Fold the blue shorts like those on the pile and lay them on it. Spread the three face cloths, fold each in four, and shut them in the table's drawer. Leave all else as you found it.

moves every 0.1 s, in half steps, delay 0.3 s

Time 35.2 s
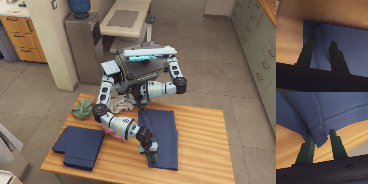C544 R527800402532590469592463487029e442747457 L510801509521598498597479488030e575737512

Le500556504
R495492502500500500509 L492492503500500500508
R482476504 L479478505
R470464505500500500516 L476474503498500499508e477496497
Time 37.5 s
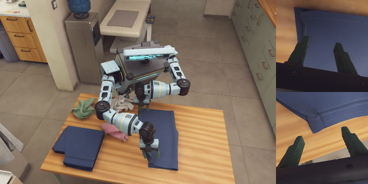C544 R524791403514595472597481485079e447740456 L515794503516599498597484479049e581742513

R500508500501500516500 L537488472502514505505
R498514499502500510500 L536488474502518505500
R498522499 L537488472503522504503
R497528501 L537488472503522504500
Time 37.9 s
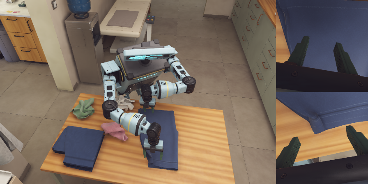C544 R525792403500597474599496484089e459738457 L523791498511599499595489471049e591739516

R497530501 L539486473503522504503
R497528501 L539486473503524504500
R497526501 L536490474503524504500
R496518500 L535492471503524504500
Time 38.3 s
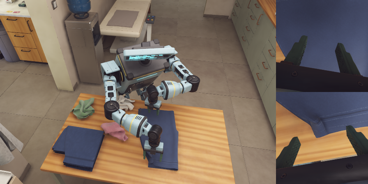C544 R525797403496597475599500484089e461740457 L532788491507600499589493454059e598738519

R493512501 L535492471503526504503
R486506502 L533492470501528503500
R476504503 L534494468501530503500
R467502503 L534494468501532503500
